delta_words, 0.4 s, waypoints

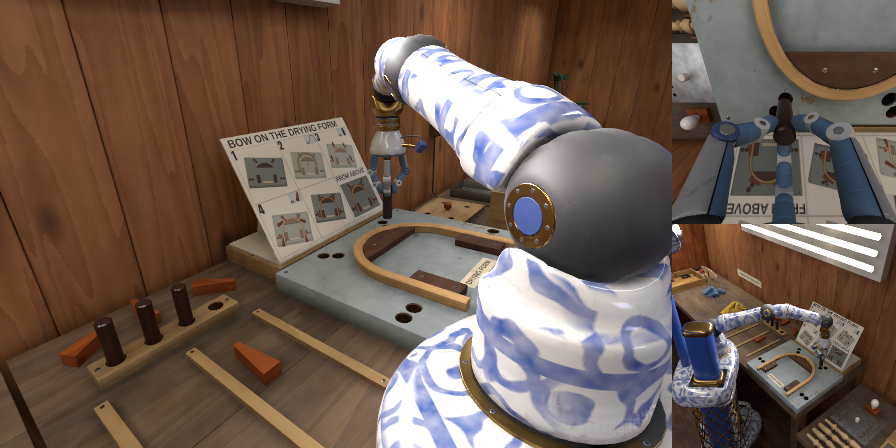R 117 271 900, 0 100 0, -94 0 -34, 18, tips 0 -16 145, 15 9 146, -14 9 146. Base. Camera 414, -2 37 93, 100 6 0

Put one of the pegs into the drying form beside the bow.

R left 1 down 9 near 1 tipaway 0 open 9t500530480i464477467m535479469 B500500500
